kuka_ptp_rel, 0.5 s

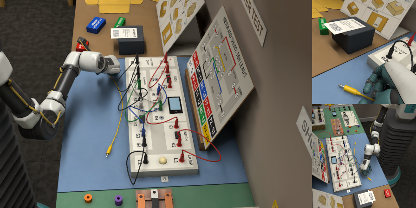R joints 6 15 95 8 -55 50, 528 -312 31, 30 36 -88, 79 -61 2, 3, tips 17 32 105, 19 58 105, 6 43 73, -10 40 65, -21 39 58. Torso joints 462. Base. Camera -709 -829 1131, 70 17 -69, 26 -96 3

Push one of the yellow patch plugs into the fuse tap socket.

PTP_REL {A1 0.42, A2 0.33, A3 -2.51, A4 0.68, A5 3.79, A6 2.44}
GRIP(8.1)
SET_thumb({thumb_x -0.9, thumb_y -7.5, thumb_z 3.4})
SET_index({index_x -1.6, index_y 11.4, index_z 5.0})
SET_middle({middle_x -0.2, middle_y -0.1, middle_z 2.2})
SET_ring({ring_x 0.0, ring_y -1.0, ring_z 1.2})
SET_little({little_x 0.4, little_y 0.0, little_z 1.3})
